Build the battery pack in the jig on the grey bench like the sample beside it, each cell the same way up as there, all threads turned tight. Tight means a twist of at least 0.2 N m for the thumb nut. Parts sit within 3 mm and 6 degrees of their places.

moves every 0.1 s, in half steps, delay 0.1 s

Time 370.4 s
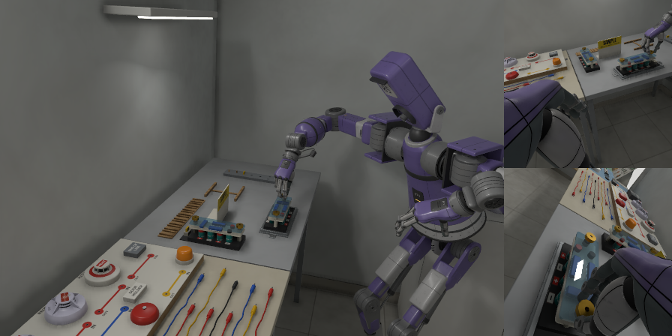C521 R541670634499600499447498415017t515531624i524562626m506564625r490542557e598609712 L622632499510591541597500476096t515512623i521394624m504394625r487393622e711605485

R500502500500578500500r500501499
R500502500500584500500
R500502500500592500500
R500500500502600501500
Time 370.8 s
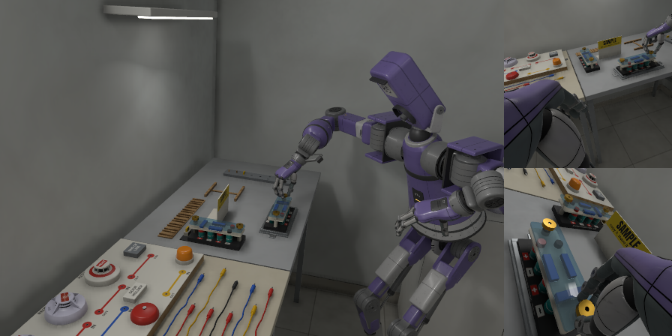C521 R541670634499600498409498460017t515531624i525562626m506565625r490543556e599609712 L622632499510591541597500476096t515512623i521394624m504394625r487393622e711605485

R500500500502604501500e409496444 Le500502500
R500500500502608501500
R498500499503610499500e395488411
R500500500503590499500
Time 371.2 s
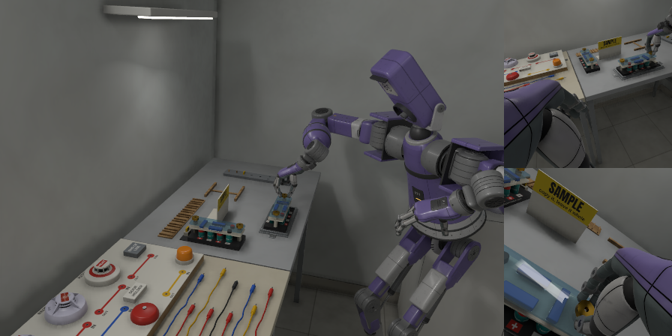C521 R541670633498600499406498534017t515531624i525562626m506564625r490543556e582608701 L622632499510591541597500476096t515512623i521394624m504394625r487393622e711605485

R502498501504548500500
Re484500482 Le502490501
hold
Rt501508498m500496499r500501500
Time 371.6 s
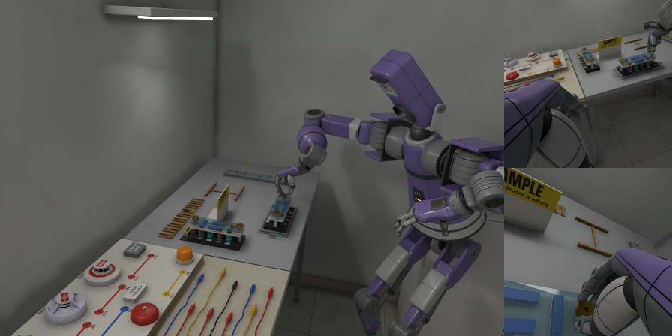C521 R540670633498600501421498561017t515531624i525562626m506564625r490543556e572608691 L622632499510591541597500476096t515512623i521394624m504394625r487393622e711605485

Rt501510497
Rt501505499i499496499m500498500
Rt500501500i500499500m500499500r500499500
R500500500500498500500t500499500i500501500m500501500
R500500500500496500500t500498500i500502500m500502499
R500498500500478500500t500498500i500502500
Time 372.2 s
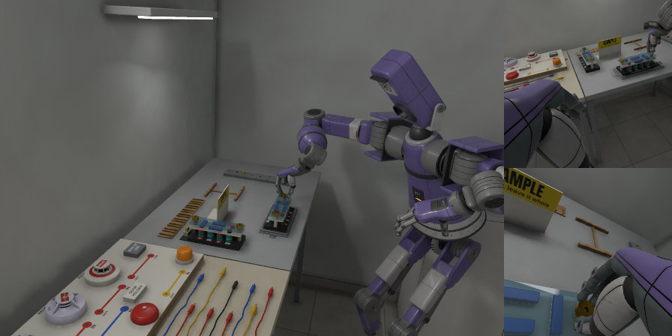C521 R540670633498600501420498561020t515529625i525563626m506565625r490543556e572608691 L622632499510591541597500476096t515512623i521394624m504394625r487393622e711605485

R499498502500442500500t500497500i500503500m500503500
R501498503499410497500t500495500i499507499m500506500r500499503
R503500503498396499500r500499505
R501500503498394499500i499504500m500502500r500500506
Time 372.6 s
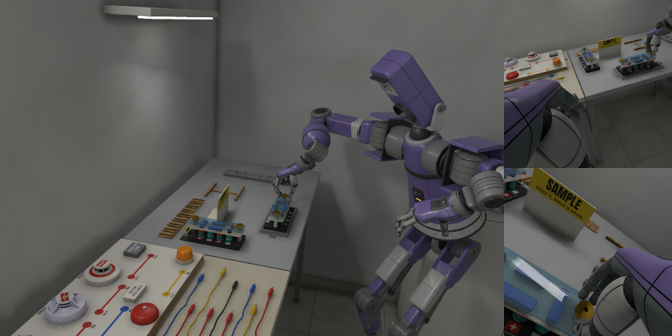C521 R541670634499600500402499518029t515525625i524568625m506570625r490542557e580608700 L622632499510591541597500476096t515512623i521394624m504394625r487393622e711605485

R499500502500396500500r500499506e589506551
R499500502497402501500r500499505
R500500500497410501500
R497498501497416501500
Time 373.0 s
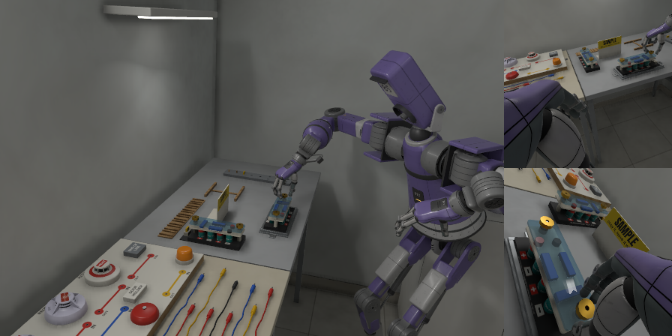C521 R541670634499600500415499448032t515524625i524571626m506571625r490541565e598609711 L622632499510591541597500476096t515512623i521394624m504394625r487393622e711605485

R497498501498420499500r500500501
R497498501498422499500
R497500501498418499500
R498500499498412499500
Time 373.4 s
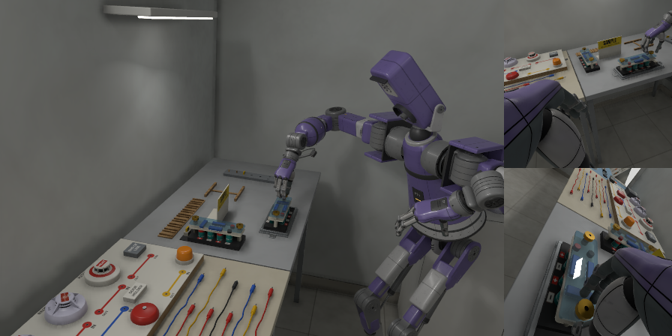C521 R541670634500600499458499409032t515523625i524571626m506571625r490540566e599608712 L622632499510591541597500476096t515512623i521394624m504394625r487393622e711605485

R499498497498404499500
R499498497498400499500
R500500500500396500500e424492446 Le500502500
R500500500500392500500
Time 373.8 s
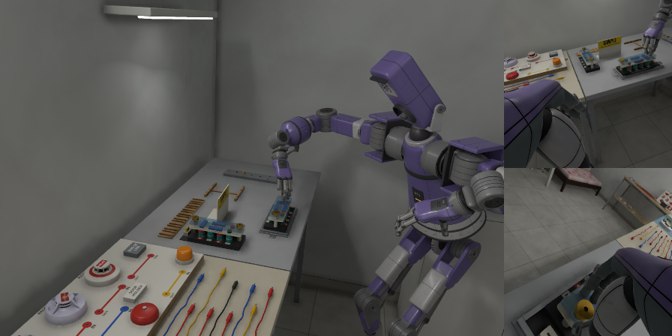C521 R540670634501600498526498403032t515523625i524571626m506571625r490540566e587609705 L622632499510591541597500476096t515512623i521394624m504394625r487393622e711605485

R498498499500390500500
R501502498500394500500e432494428
R498500499500390500500e461492454 Le502492501
R498500499502390501500e444496424
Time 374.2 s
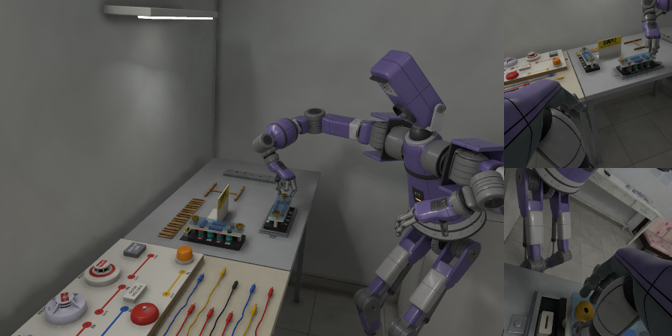C521 R540670634502600498587498450032t515523625i524571626m506571625r490540566e572607691 L622632499510591541597500476096t515512623i521394624m504394625r487393622e711605485

R498504499503396499500
R498502499503434499500
hold
R500500500502496501500
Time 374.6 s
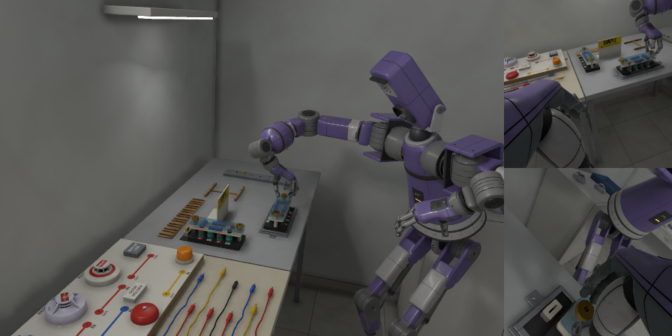C521 R540670634503600500600497507032t515523625i524571626m506571625r490540566e563607679 L622632499510591541597500476096t515512623i521394624m504394625r487393622e711604485

R500500500
Rt500503500i500496500m500498501
Rt500505500i500494500m500496501
R500500500499504502500t500505500i500493500m500495500
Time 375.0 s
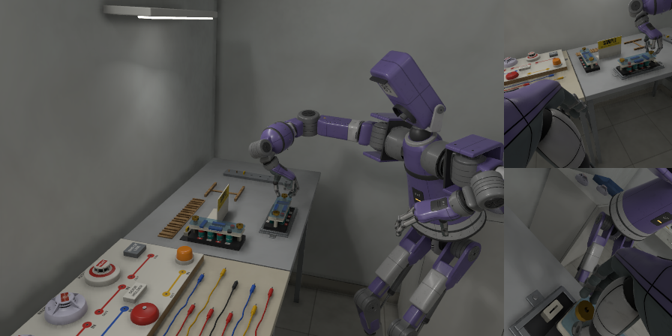C521 R540670634502600500600498508030t515525625i524569626m506570626r490540566e563607678 L622632499510591541597500476096t515512623i521394624m504394625r487393622e711604485

Rt500505500i500493500m500494500
R500500500500504500500t500505500i500493500m500494500
Rt499500500i500498500m500494500
R500500500500510500500t500503499i499496499m500498499
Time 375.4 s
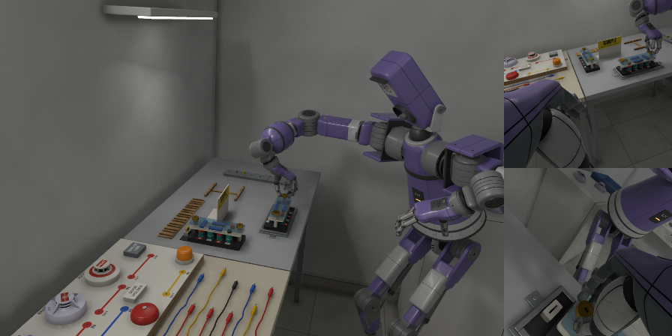C521 R540670634502600500600498505020t515529625i524563627m506564626r490540566e563607679 L622632499510591541597500476096t515512623i521394624m504394625r487393622e711604485

R500500500500544500500t501507498i499495498m500497498r500500499e515496524
R500502500500580500500t501512496i499493497m500496497r500500497
R499500502500600500500t502511497
R499500502500608500500r500500497
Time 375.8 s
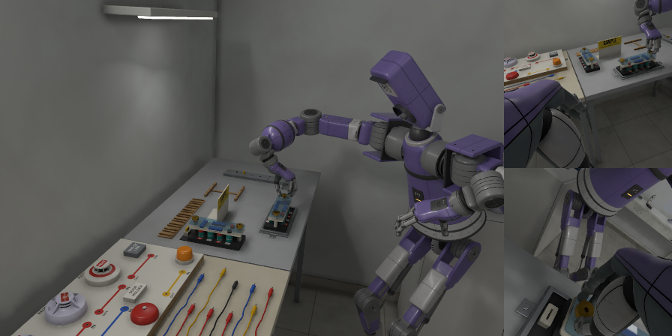C521 R540670634502600500594498467018t514530624i524562626m506563625r490541564e566607684 L622632499510591541597500476096t515512623i521394624m504394625r487393622e711604485

R502500501500610500500r500500497e565500575
R502500501500610500500t502511497i498492498m500495498
R502500501499610502500i498493498r500500497
R502500501499608502500r500501497
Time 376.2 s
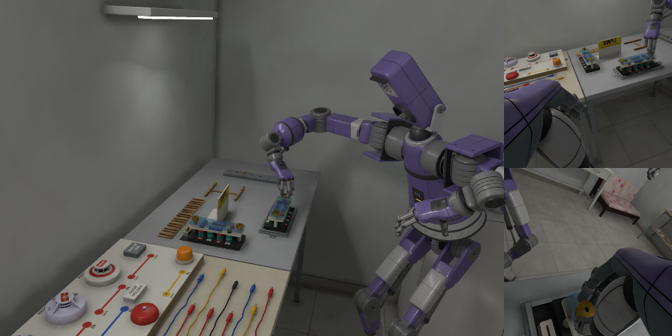C521 R540670634501600499542498409018t514530624i524562626m506563625r490541561e579607699 L622632499510591541597500476096t515512623i521394624m504394625r487393622e711604485

R502500501499604502500t503511497
R502500501500600500500r500501497
R502500501500592500500
R502500501501584503500
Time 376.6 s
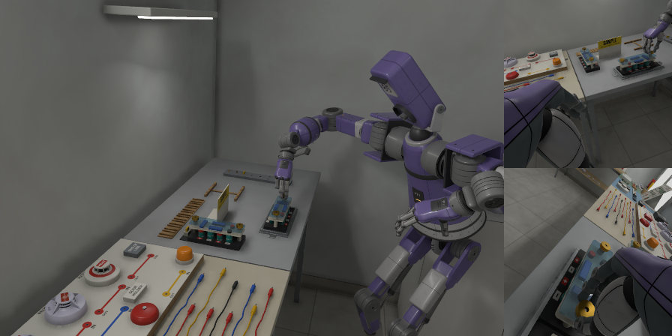C521 R540670634500600498469499405018t515530624i524563626m506564625r490542557e595609710 L622632499510591541597500476096t515512623i521394624m504394625r487393622e711604485

R502500501501582503500i499492498r500501499e526506512 Le501500498
R502500501502578501500
R502500501502580501500
R500500500502588501500
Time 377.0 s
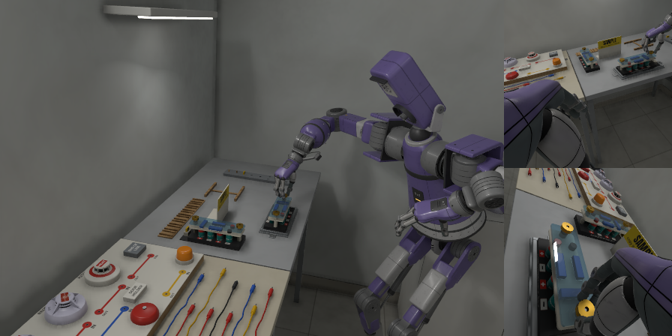C521 R541670634500600499421499438018t515531624i525563626m506564625r490543556e600609712 L622632499510591541597500476096t515512623i521394624m504394625r487393622e711604485

R500500500502596501500
R500500500501602503500
R501500498504606502500e400492435
R499498497504610502500 Le499504497
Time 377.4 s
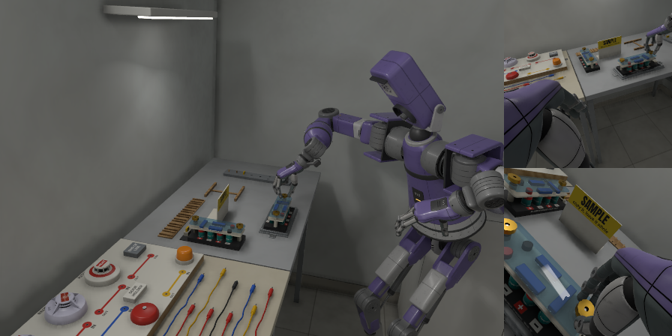C521 R541670634499600498400499505018t516531624i525563626m506564625r490543556e590609707 L622632499510591541597500476096t515512623i521394624m504394625r487393622e711604485

R498498499504608502500
R500498500504582502500
R500498500504538500500
hold
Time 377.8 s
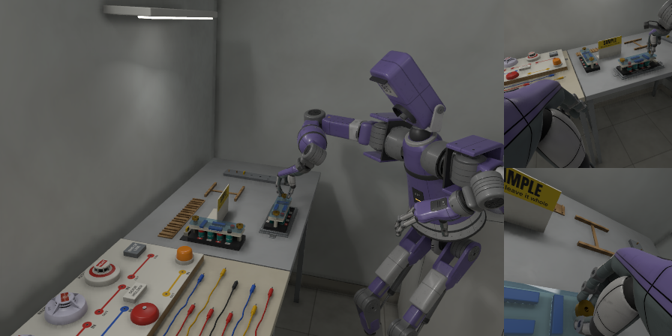C521 R540670633498600500423499564018t515530624i525562626m506563625r490543556e572608691 L622632499510591541597500476096t515512623i521394624m504394625r487393622e711604485

hold
Rt502510498m500496499
Rt501505499i499496499m500498499
R502498501500498500500t500500499i500501500m500501500
R502498501500496500500t500499500
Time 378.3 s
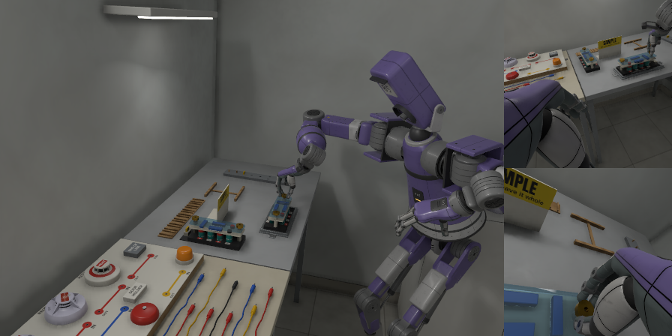C521 R540670634499600501424498565018t516530624i525562626m506563625r490543556e571608690 L622632499510591541597500476096t515512623i521394624m504394625r487393622e711604485

R500498500500490500500t500498500i500502500m500502500e506492507
R500498500500456500500t500498500i500502500m500502500e530490535
R500498500500418500500t500497500i500503500m500504500
R501500503500396500500t500495500i499507500m500506500r500499504
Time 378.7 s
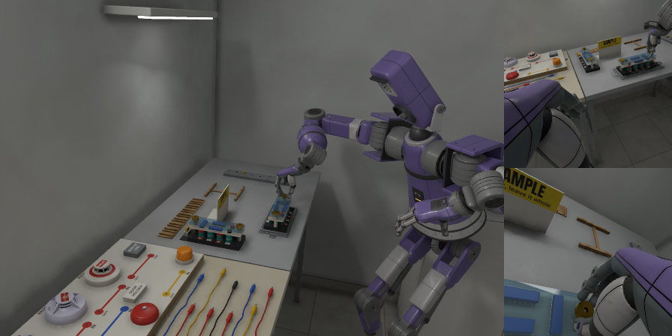C521 R540670633499600501416498554023t516528624i525565626m506566625r490543556e573607693 L622632499510591541597500476096t515512623i521394624m504394625r487393622e711604485

R501500503498392499500t500496500i499505499m500504500r500499505
R501500503498394499500r500499505
R501500503498400499500r500499505
R499500502498408499500r500499505
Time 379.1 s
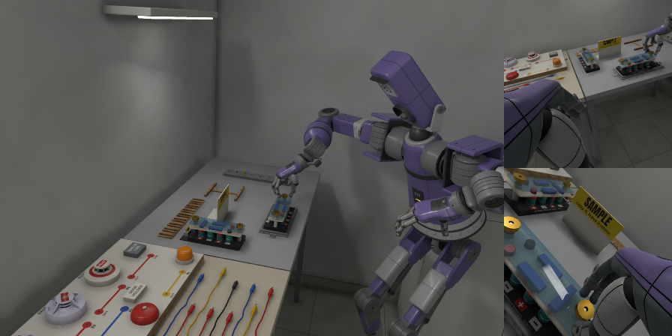C521 R541670634499600500402499481032t516523624i524571625m506571625r490542560e592609709 L622632499510591541597500476096t515512623i521394624m504394625r487393622e711604485

R499498502497414501500r500499504
R497498501497420501500
R497500501497420501500
R497500501497420501500
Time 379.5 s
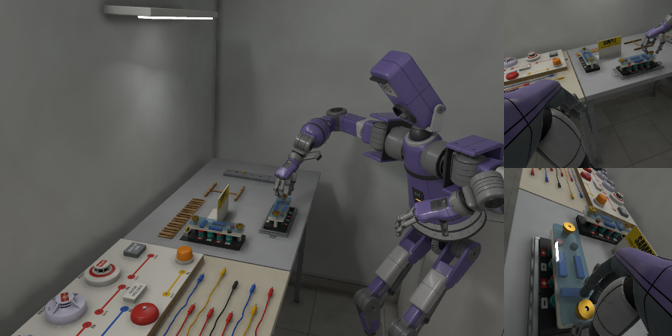C521 R541670634499600499432499427033t516523624i524571625m506571625r490540565e600609712 L622632499510591541597500476096t515512623i521394624m504394625r487393622e711604485

R497500501500416500500
R500500500500408500500
R501498498498402499500
R498498499498394499500e423494452
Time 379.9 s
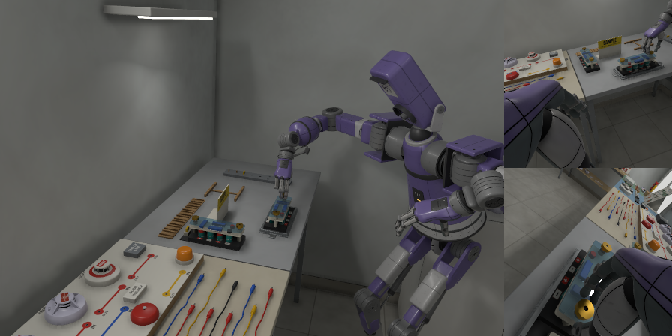C521 R540670634500600499488499401033t516523624i524571625m506571625r490540566e593609709 L622632499510591541597500476096t515512623i521394624m504394625r487393622e711604485

R498500499500390500500
R498500499500390500500e419490431
R501502498501388498500
R498498499503390499500t499500500
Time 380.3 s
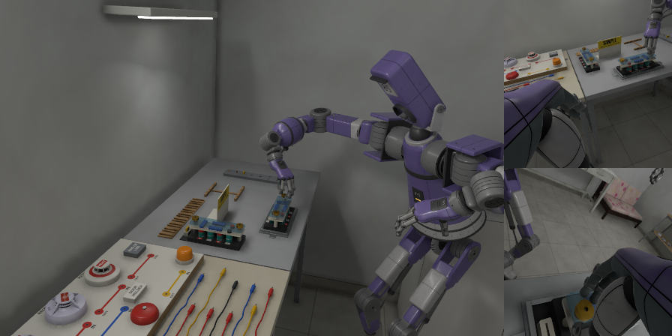C521 R540670634501600498561498421033t516523624i524571625m506571625r490540566e577607697 L622632499510591541597500476096t515512623i521394624m504394625r487393622e711604485

R501500498502388501500e441494423
R500502500502388501500
R500504500502408501500
R500504500503452499500
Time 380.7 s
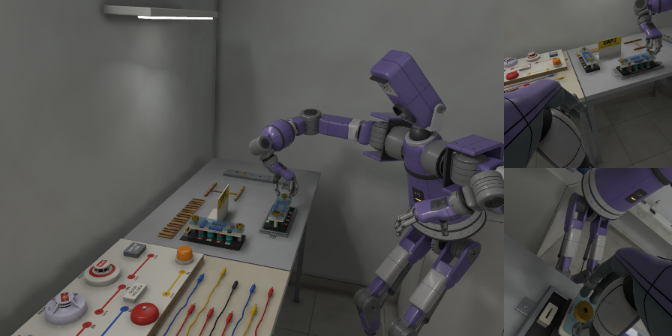C521 R540670634502600499599498490033t515523624i524571625m506571625r490540566e565606681 L622632499510591541597500476096t515512623i521394624m504394625r487393622e711604485

R499502502502484501500
hold
R500500500
Rt500504500i500496500m500495500
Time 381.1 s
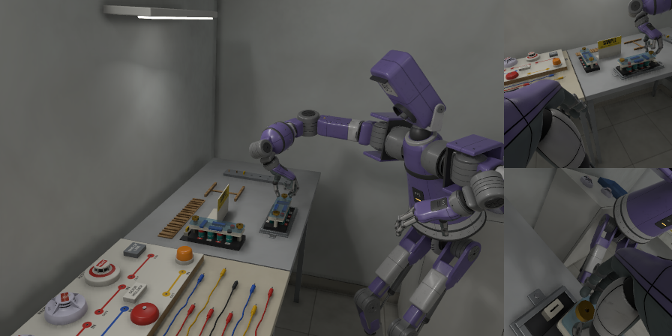C521 R540670634502600500599498512033t515523624i524571625m506571625r490540566e563607678 L622632499510591541597500476096t515512623i521394624m504394625r487393622e711604485

R500500500500502500500
Ri500496500m500495500
R499500502502504501500t500503500i500496500m500495500
R500500500502504501500t500503500i500496500m500495500
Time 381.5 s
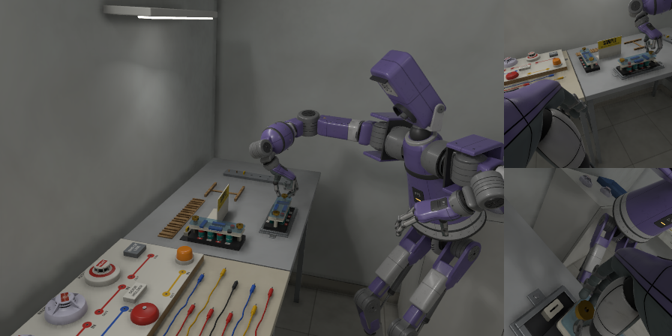C521 R540670634502600500599498511025t515526624i524567625m506566625r490540566e563607678 L622632499510591541597500476096t515512623i521394624m504394625r487393622e711604485

R500500500500504500500t500503500i500496500m500500499
R499502502500522500500t500503500i500496500m500501499
R499502502500558500500t500499500i499500500m500498499e517498530
R502500501500588500500t501503499i499498499m500495499
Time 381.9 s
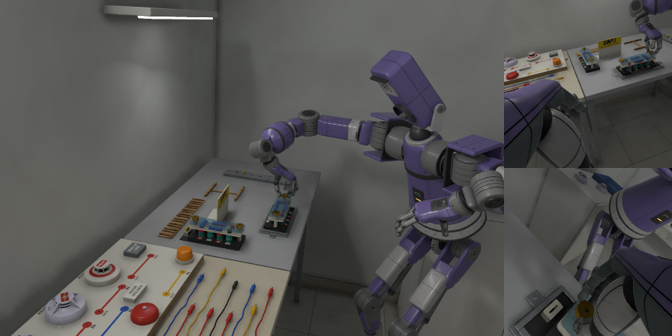C521 R540670634502600500600498503021t515529624i524564625m506566625r490540566e564607679 L622632499510591541597500476096t515512623i521394624m504394625r487393622e711604485

R502500501500604500500t502508498i499496499m500493499r500500497
R499500502499606502500t501510498i499495499m500493498
R499500502499610502500t501510498r500500497
R500500500500612500500m499492497r500500497
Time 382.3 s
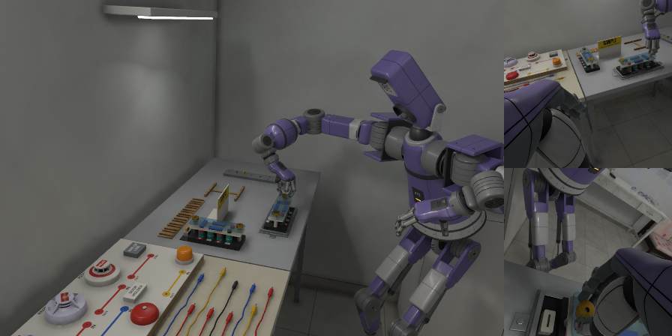C521 R540670634501600500578499438018t515530624i524562625m507564626r490540563e572608692 L622632499510591541597500476096t515512623i521394624m504394625r487393622e711604485

R500500500500610500500
R500500500499608502500r500500497
R499500502499602502500r500501497
R499500502499596502500e567504537
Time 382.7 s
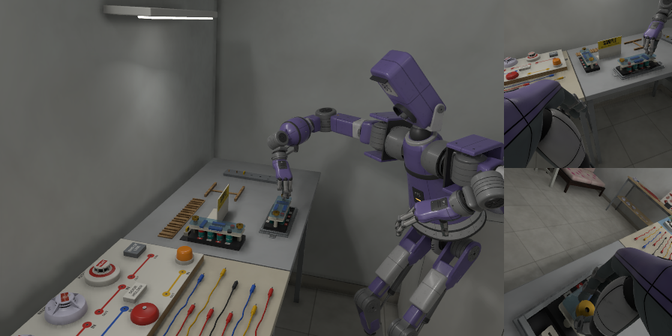C521 R540670634501600499510499401018t515531624i523562625m506564625r490540560e588608706 L622632499510591541597500476096t515512623i521394624m504394625r487393622e711604485

R499500502499588502500
R499500502499582502500t499508497r500501498
R501502503501578503500e524504511 Le501500498
R502502501502578501500
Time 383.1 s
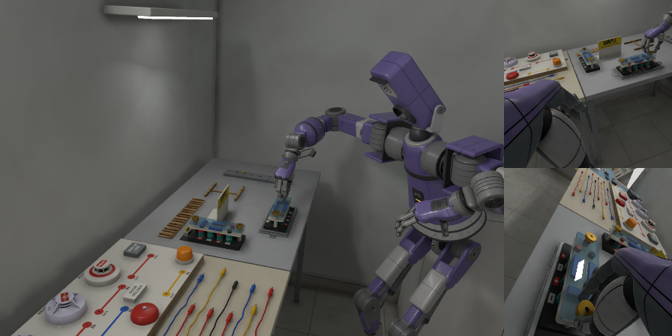C521 R540670634500600498447498415018t516531624i523563625m506564625r490542558e599609712 L622632499510591541597500477096t515512623i521394624m504394625r487393622e711604485

R499500502502582501500t499507498r500501499
R499500502502586501500
R499500502501594503500
R499500502501602503500e420496458
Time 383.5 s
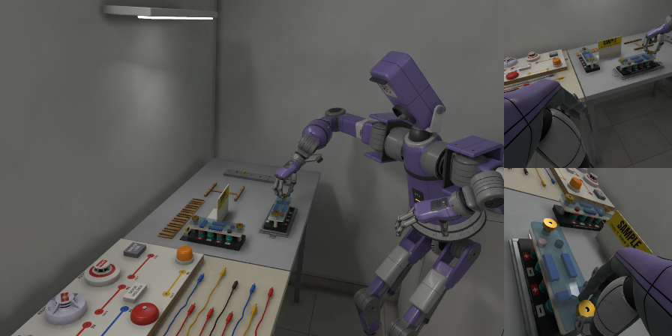C521 R541670633499600499409499458018t515531623i523563625m506564626r490543556e597609711 L622632499510591541597500476096t515512623i521394624m504394625r487393622e711604485

R499500502504608502500
R499498502504610500500e393488417
R502498501502608501500
R502498501502574501500
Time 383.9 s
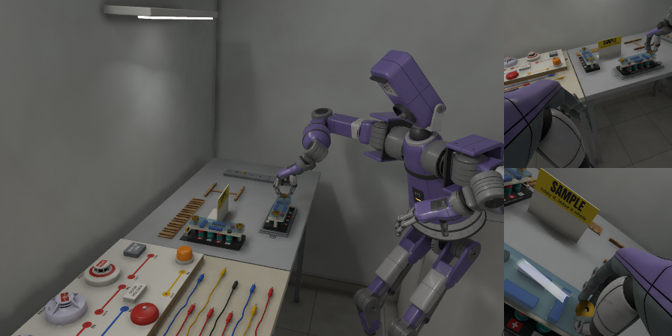C521 R540670633499600500406499534018t515530624i523562625m506564625r490543556e579608699 L622632499510591541597500476096t515512623i521394624m504394625r487393622e711604485

R502498501502532501500
hold
hold
R500500500500500500500
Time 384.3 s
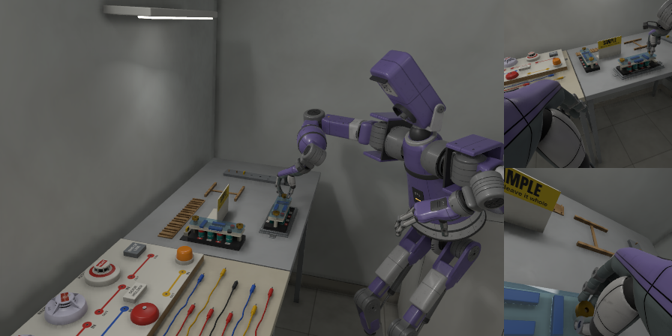C521 R540670633498600501422498563018t515530624i523562625m506564625r490543556e571608690 L622632499510591541597500476096t515512623i521394624m504394625r487393622e711604485

hold
hold
hold
R500500500500500500500
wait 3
Rt498508498
Rt499505499i500498499m500496499
R501498503500498500500t500501500i500499500m500499500
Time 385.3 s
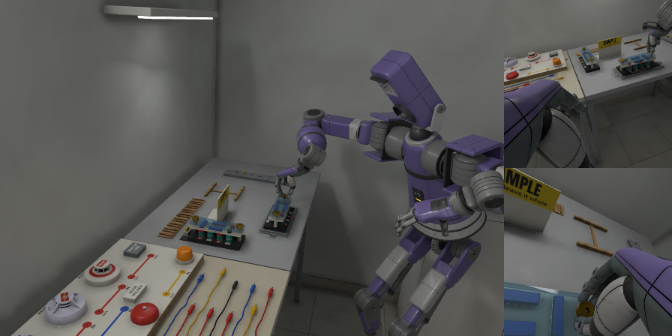C521 R540670633498600501422498563018t514530624i523562625m506563625r490543556e571608690 L622632499510591541597500476096t515512623i521394624m504394625r487393622e711604485

R503498503500496500500t500499500i500501500m500501500
R504498502500496500500t500499500i500502500m500502500
R502498501501476498500t500498500i500503500m500502500
R500498500501438498500t500498500i500503500m500503500
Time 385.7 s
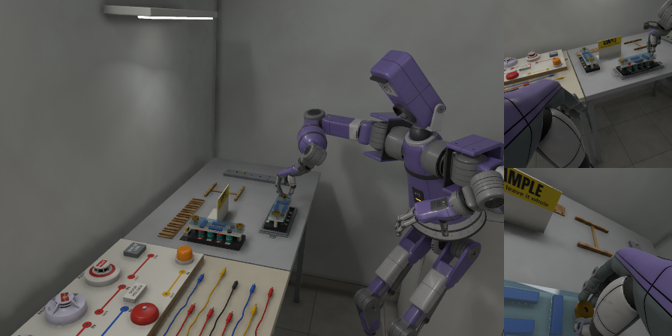C521 R541670633498600501420498560022t515528624i524564625m506565626r490543556e572608691 L622632499510591541597500476096t515512623i521394624m504394625r487393622e711604485

R501498503500406500500t500495500i500506500m500505500r500499503
R501500503498390499500r500499505
R501500503498392499500t500497500r500499505
R499500502497398501500r500499506
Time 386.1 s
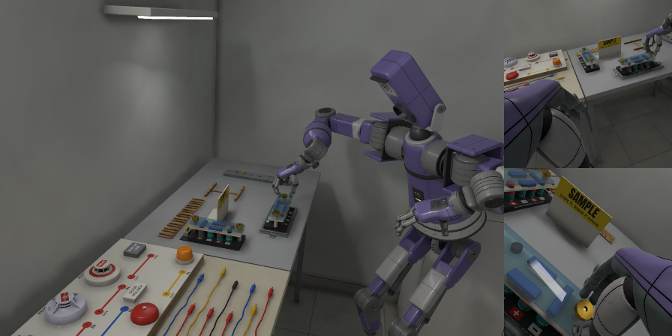C521 R541670634499600501400499497031t515524624i524570625m506570626r490542559e586609704 L622632499510591541597500476096t515512623i521394624m504394625r487393622e711604485

R499500502497402501500r500499505
R499498502498412499500r500499504
R497498501498416499500e519502506
R497500501497420501500
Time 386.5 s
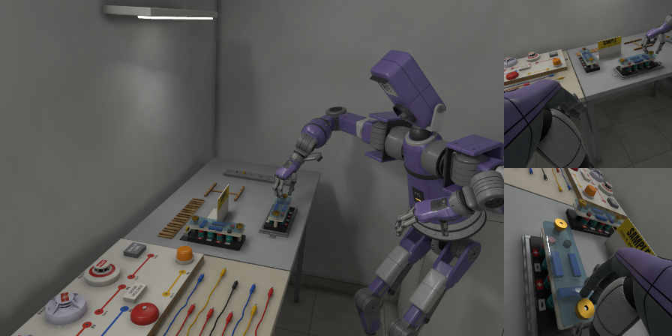C521 R541670634499600500424500435032t515523624i524570625m506570626r490541565e599608712 L622632499510591541597500477096t515512623i521394624m504394625r487393622e711604485

R497500501497422501500
R498498499498422499500
R498500499498412499500
R498500499498402499500
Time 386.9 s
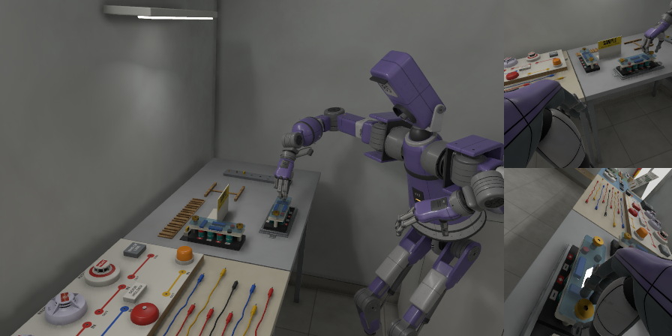C521 R540670634500600499473499404032t515523624i524570625m506570626r490540565e597609711 L622632499510591541597500477096t515512623i521394624m504394625r487393622e711604485

R499498497498394499500e424496455
R501498498500390500500
R498498499500388500500e420490433
R500502500501388498500
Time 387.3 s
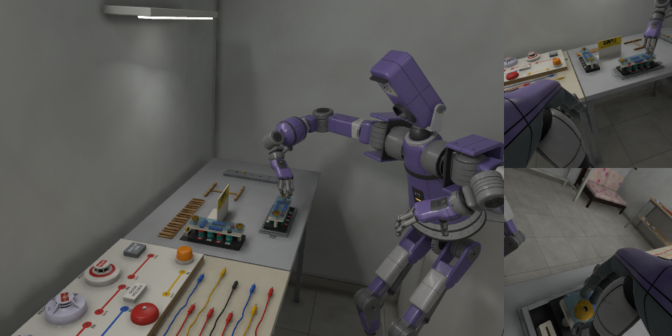C521 R540670634501600498548498412032t515523624i524570625m506570626r490540566e582608702 L622632499510591541597500476096t515512623i521394624m504394625r487393622e711604485

R498500499500388500500
R501502498502388501500e442494425
R501500498502386501500
R500500500502388501500
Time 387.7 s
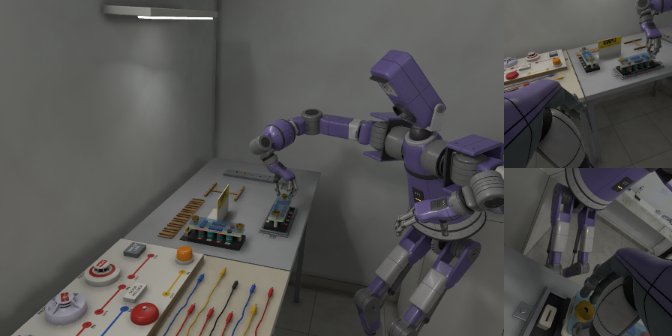C521 R540670634502600499597498475032t515523624i524570625m506570626r490540566e568607686 L622632499510591541597500476096t515512623i521394624m504394625r487393622e711604485

R500502500503386499500e467494441
R500502500502390501500
R500502500502420501500
R500502500502464501500
